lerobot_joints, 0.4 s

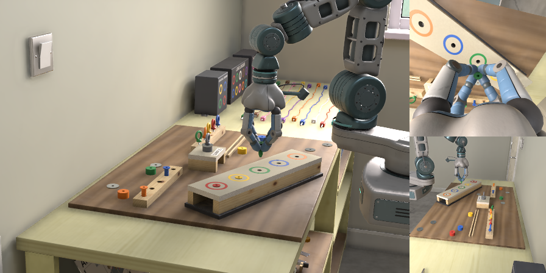R joints 21 -52 -10 133 0 57 -24, 429 68 137, 0 0 -100, 57 82 0, 6, tips 0 -13 155, 13 0 156, 0 13 155, -12 0 156. Torso joints 568. Base. Camera 112 1625 614, 27 -92 -28, -96 -29 3
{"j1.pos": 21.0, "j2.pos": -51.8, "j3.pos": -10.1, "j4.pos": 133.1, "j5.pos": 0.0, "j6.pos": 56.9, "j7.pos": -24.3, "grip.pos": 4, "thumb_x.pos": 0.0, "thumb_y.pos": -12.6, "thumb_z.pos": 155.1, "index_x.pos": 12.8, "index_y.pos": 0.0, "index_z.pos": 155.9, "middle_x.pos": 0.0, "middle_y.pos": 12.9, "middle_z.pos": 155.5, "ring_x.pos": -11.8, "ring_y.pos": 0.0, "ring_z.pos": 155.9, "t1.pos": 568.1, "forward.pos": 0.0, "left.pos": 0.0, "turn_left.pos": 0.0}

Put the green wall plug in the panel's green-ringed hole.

{"j1.pos": 20.9, "j2.pos": -51.6, "j3.pos": -8.3, "j4.pos": 134.8, "j5.pos": -0.1, "j6.pos": 53.5, "j7.pos": -24.3, "grip.pos": 0, "thumb_x.pos": 0.0, "thumb_y.pos": -8.4, "thumb_z.pos": 153.0, "index_x.pos": 0.7, "index_y.pos": 0.0, "index_z.pos": 149.2, "middle_x.pos": 0.0, "middle_y.pos": 2.4, "middle_z.pos": 149.8, "ring_x.pos": 1.2, "ring_y.pos": 0.0, "ring_z.pos": 148.9, "t1.pos": 568.1, "forward.pos": 0.1, "left.pos": 0.0, "turn_left.pos": 0.0}
